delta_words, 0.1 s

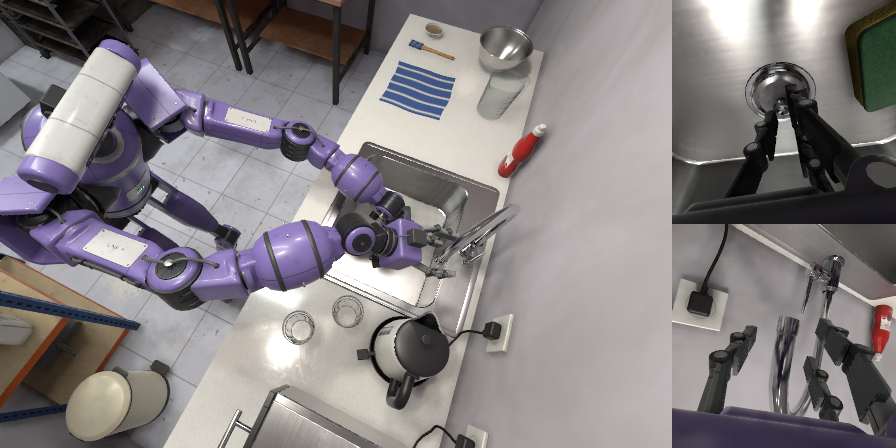R 263 696 234, 88 47 -3, 3 0 100, 70. L 247 1067 412, 30 95 -11, 32 0 95, 18. Camera 1844, 1 91 41, 100 -1 0

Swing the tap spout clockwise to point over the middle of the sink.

R right 3 down 2 near 1 tipaway 0 close 40 L down 16 away 1 tipaway 0 close 6
